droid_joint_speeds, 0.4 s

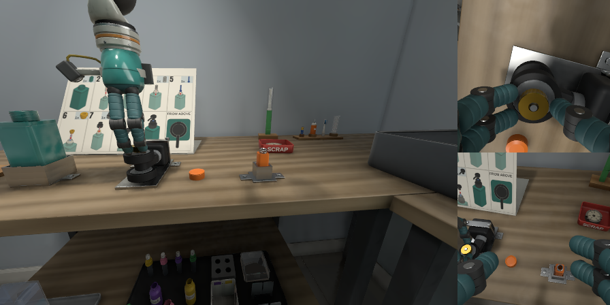R joints 116 30 -39 126 62 -105 157, 408 101 297, 57 49 -65, 65 -76 0, 60, tips 0 -39 145, 12 38 146, -12 39 146. L joints -35 118 62 125 103 -75 -86, 383 314 79, 2 0 -100, 74 67 2, 26, tips 0 22 145, 12 -21 146, -12 -20 146. Torso joints 379. Base. Head 24 17. Camera 180 38 148, 88 39 -29, 40 -91 0

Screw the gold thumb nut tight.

[0.00, 0.00, 0.00, 0.00, 0.00, 0.00, 0.00, 0.53, 0.000, 0.000, 0.000, 0.000, 0.000, 0.000, 0.000, 0.000, 0.000, -0.02, -0.01, 0.03, 0.00, 0.01, -0.01, 2.04, 0.78, 0.000, 0.000, 0.000, 0.000, 0.000, 0.000, 0.000, -0.003, 0.003, -0.001, 0.000, 0.000, 0.000, 0.00, 0.00]
